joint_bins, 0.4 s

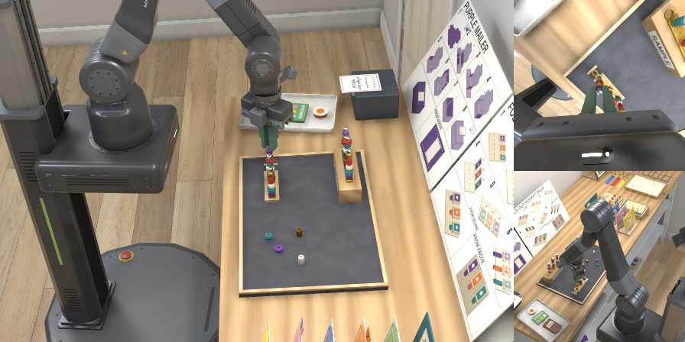R joints -1 34 112 0 34 -59, 419 -57 103, 0 0 -100, 87 -50 0, 11. Torso joints 488. Camera 597 -1517 1244, -11 76 -64, 99 9 -6

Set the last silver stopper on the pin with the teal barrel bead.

128 128 127 128 128 128 61 128
